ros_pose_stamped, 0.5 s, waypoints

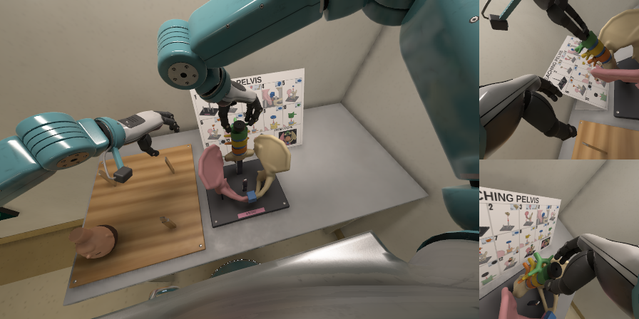R 466 -103 262, 0 0 -100, 28 -96 0, 47, tips 15 16 124, 24 77 125, 6 78 125. L 500 100 220, 31 -11 -95, -66 69 -29, 68, tips 15 -5 125, 24 -89 126, 7 -88 125. Base. Head -15 55. Camera 143 -19 576, 55 -15 -82, -26 -97 0
right_pose: {position: {x: 0.4656, y: -0.1028, z: 0.2620}, orientation: {x: 0.990, y: 0.143, z: -0.001, w: 0.002}}
right_gripper: {position: 0.0468}
right_thumb: {thumb_x: 0.0148, thumb_y: 0.0157, thumb_z: 0.1243}
right_index: {index_x: 0.0239, index_y: 0.0775, index_z: 0.1255}
right_middle: {middle_x: 0.0061, middle_y: 0.0776, middle_z: 0.1252}
left_pose: {position: {x: 0.4995, y: 0.1001, z: 0.2198}, orientation: {x: -0.378, y: 0.911, z: -0.109, w: 0.122}}
left_gripper: {position: 0.0681}
left_thumb: {thumb_x: 0.0146, thumb_y: -0.0053, thumb_z: 0.1246}
left_index: {index_x: 0.0235, index_y: -0.0885, index_z: 0.1258}
left_middle: {middle_x: 0.0066, middle_y: -0.0884, middle_z: 0.1253}
base: {forward: 0.0000, left: 0.0000, turn_left: 0.000}
head: {pan: -0.260, tilt: 0.962}

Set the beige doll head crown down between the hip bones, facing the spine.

right_pose: {position: {x: 0.4543, y: -0.1045, z: 0.2963}, orientation: {x: 0.984, y: 0.178, z: -0.005, w: 0.002}}
right_gripper: {position: 0.0465}
right_thumb: {thumb_x: 0.0148, thumb_y: 0.0160, thumb_z: 0.1243}
right_index: {index_x: 0.0239, index_y: 0.0770, index_z: 0.1255}
right_middle: {middle_x: 0.0058, middle_y: 0.0778, middle_z: 0.1252}
left_pose: {position: {x: 0.4825, y: 0.1240, z: 0.2156}, orientation: {x: -0.300, y: 0.943, z: -0.106, w: 0.102}}
left_gripper: {position: 0.0680}
left_thumb: {thumb_x: 0.0147, thumb_y: -0.0054, thumb_z: 0.1246}
left_index: {index_x: 0.0235, index_y: -0.0888, index_z: 0.1258}
left_middle: {middle_x: 0.0066, middle_y: -0.0886, middle_z: 0.1253}
base: {forward: -0.0002, left: 0.0001, turn_left: 0.000}
